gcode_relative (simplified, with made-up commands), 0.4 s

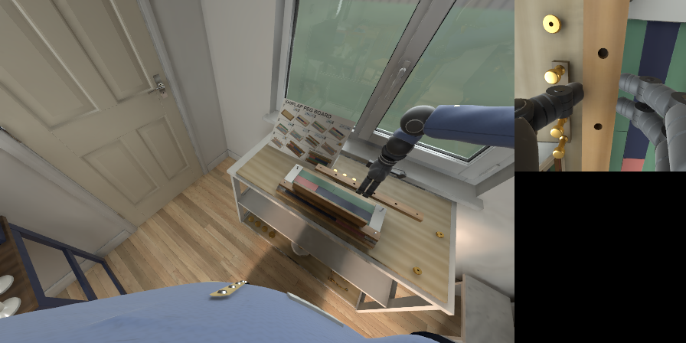R 691 -368 854, 0 -1 -100, -91 41 -1, 34, tips 0 -29 176, 15 28 178, -15 28 178. Base. Camera 131 10 1515, 63 15 -76, 23 -97 -1

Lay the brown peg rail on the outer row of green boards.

G91 G1 X12.0 Y88.7 Z-3.2 A0.0 B0.0 C0.0 S19.2
